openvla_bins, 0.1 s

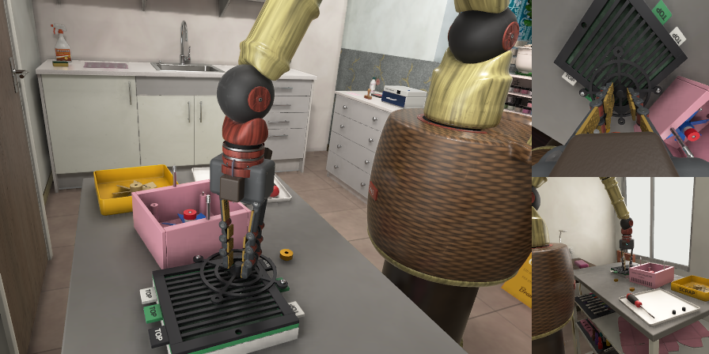R -46 139 640, -6 93 37, -93 -18 31, 27. Camera 434, 7 -92 -37

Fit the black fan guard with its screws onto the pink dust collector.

128 128 128 128 128 128 21
